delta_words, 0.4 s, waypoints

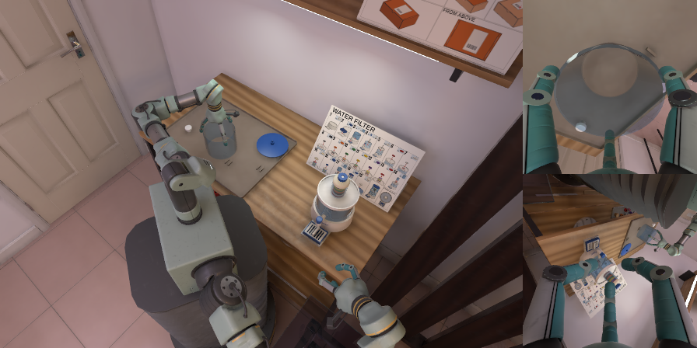R 192 969 335, -28 64 71, -23 -77 60, 40, tips 0 -28 147, 24 14 147, -24 14 147. L -213 1146 1079, 0 100 0, 42 0 -91, 142, tips 0 82 146, 72 -42 146, -72 -42 146. Base. Camera 1268, -1 81 59, 100 2 0

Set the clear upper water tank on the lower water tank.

R right 0 open 1t500499501i500500500m499500500 L right 6 up 32 near 5 close 12t500482505i476514506m525515506 B500500500
